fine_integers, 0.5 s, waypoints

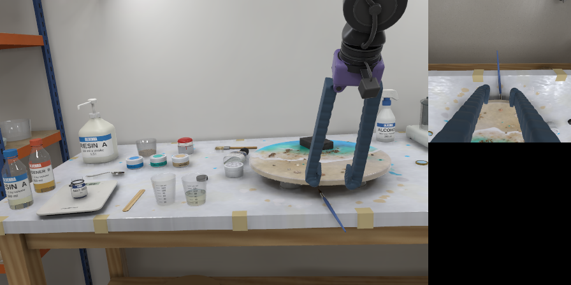R 66 -830 92, 37 -33 -87, 77 63 8, 55. Camera -367 -152 382, 76 -60 -24, -63 -77 -7
6629,-82971,9237,11511,23698,-1961,5537

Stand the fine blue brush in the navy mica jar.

6600,-82940,8764,10364,25596,-2111,5537
